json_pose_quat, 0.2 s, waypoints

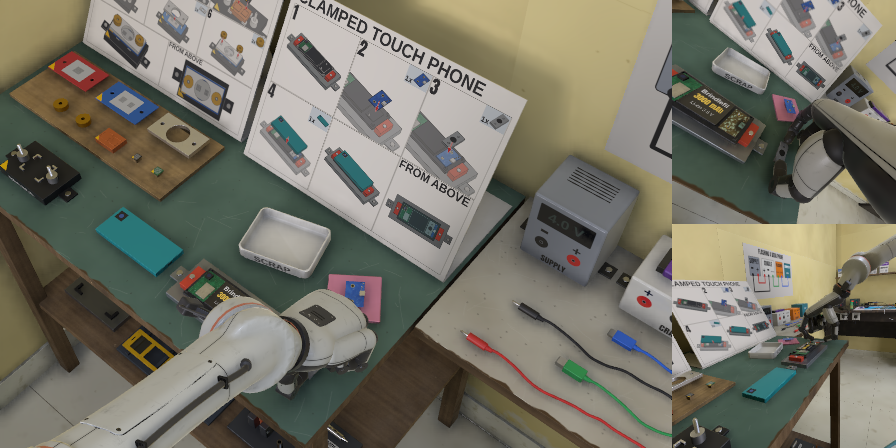R 520 163 5, -1 0 -100, 98 20 -1, 21, tips 24 38 155, 25 96 157, 9 64 89, -14 61 79, -31 59 72. Camera 179 -301 1050, 39 48 -78, 78 -63 0
{"arm": {"position": [0.520, 0.163, 0.005], "rotation": [0.002, -0.631, -0.776, 0.004], "gripper": 0.021, "thumb": [0.024, 0.038, 0.155], "index": [0.025, 0.096, 0.157], "middle": [0.009, 0.064, 0.089], "ring": [-0.014, 0.061, 0.079], "little": [-0.031, 0.059, 0.072]}}

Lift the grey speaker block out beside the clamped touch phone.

{"arm": {"position": [0.520, 0.163, 0.002], "rotation": [0.000, -0.632, -0.775, 0.003], "gripper": 0.005, "thumb": [0.026, 0.062, 0.145], "index": [0.029, 0.071, 0.145], "middle": [0.009, 0.063, 0.090], "ring": [-0.015, 0.061, 0.080], "little": [-0.030, 0.059, 0.072]}}
